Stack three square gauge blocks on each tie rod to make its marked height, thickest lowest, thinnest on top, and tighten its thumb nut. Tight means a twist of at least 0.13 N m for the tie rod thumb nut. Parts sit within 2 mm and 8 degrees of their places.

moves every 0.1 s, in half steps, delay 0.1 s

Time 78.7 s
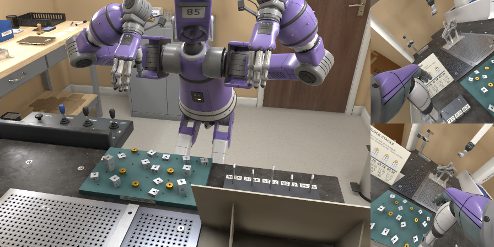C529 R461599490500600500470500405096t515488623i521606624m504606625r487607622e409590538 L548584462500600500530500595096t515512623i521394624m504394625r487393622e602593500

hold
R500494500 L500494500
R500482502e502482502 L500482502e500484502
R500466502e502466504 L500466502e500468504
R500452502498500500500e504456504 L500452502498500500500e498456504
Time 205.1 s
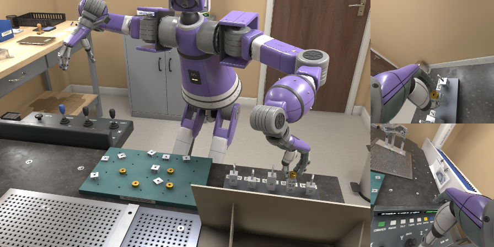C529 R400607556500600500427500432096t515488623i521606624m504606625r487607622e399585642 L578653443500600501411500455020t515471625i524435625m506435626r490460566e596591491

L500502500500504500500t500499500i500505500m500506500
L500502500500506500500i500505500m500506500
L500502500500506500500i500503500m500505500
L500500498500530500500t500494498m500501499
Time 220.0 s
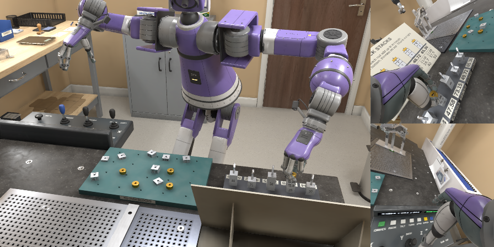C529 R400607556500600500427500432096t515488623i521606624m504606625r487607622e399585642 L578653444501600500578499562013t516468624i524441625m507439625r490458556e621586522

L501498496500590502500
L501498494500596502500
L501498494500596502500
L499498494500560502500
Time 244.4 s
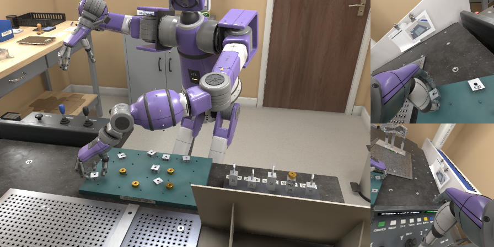C529 R400607556500600500427500432096t515488623i521606624m504606625r487607622e399584642 L428666462500600499598500519032t515477624i524430625m506430625r490460566e524606483

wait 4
Lt500495500i500505500m500505500
L500502500
Lt500495500i500505500m500505500
Lt500495500i500506500m500505500
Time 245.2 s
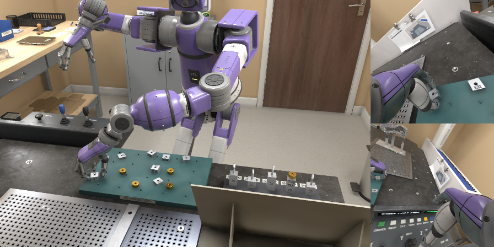C529 R400607556500600500427500432096t515488623i521606624m504606625r487607622e399584642 L428666462500600499598500519024t515473624i524434626m506434625r490460566e524606483

Lm500505500
Lt500497499i500502499m500501499
Lt501491497i499503498m500502498r500499498
Lt501486496i499505498m499505498r500500497
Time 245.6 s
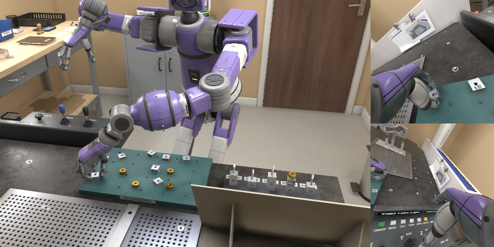C529 R400607556500600500427500432096t515488623i521606624m504606625r487607622e399584642 L428666462500600499598500519021t515472624i524436625m507435625r490460565e524606483

Lt501486496i499506498m499506498
Li499507498m499507498r500500497
Lt501487496i499508498r500500497
hold
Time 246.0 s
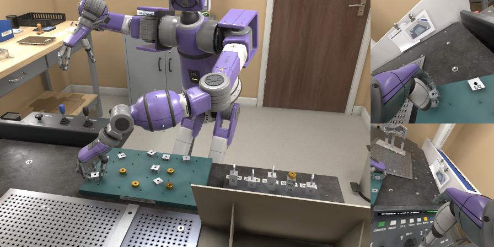C529 R400607556500600500427500432096t515488623i521606624m504606625r487607622e399584642 L428666462500600499598500519019t515470624i524436625m506436625r490460561e524606483

L500498500r500499497
L504490499500498500500
L512482497500496500500
L532476497500492500500i499507498r500499497
